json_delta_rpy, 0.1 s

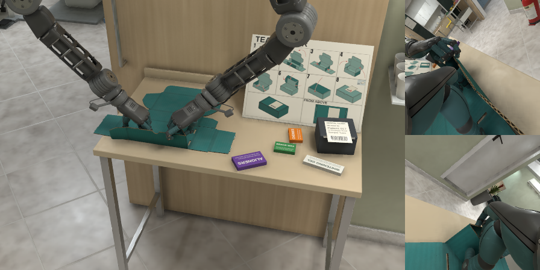R 0 -43 839, -1 40 -92, -88 43 19, 28, tips 15 17 107, 16 76 108, 6 43 73, -10 41 65. L 3 102 814, 22 -1 -98, 2 100 0, 70, tips 14 11 123, 15 -104 124, 6 -44 74, -10 -40 66. Base. Camera -1166 -656 1807, 74 33 -59, 40 -92 -1

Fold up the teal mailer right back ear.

{"right": {"position": {"x": 0.5, "y": -4.5, "z": 1.7}, "rotation": {"roll": -0.9, "pitch": -0.3, "yaw": 0.3}, "grip": 0.37, "thumb": {"thumb_x": -0.1, "thumb_y": 0.2, "thumb_z": 2.0}, "index": {"index_x": -0.3, "index_y": 2.2, "index_z": 2.0}, "middle": {"middle_x": 0.0, "middle_y": -0.1, "middle_z": 1.0}, "ring": {"ring_x": 0.0, "ring_y": 0.0, "ring_z": 0.9}}, "left": {"grip": 0.58}}
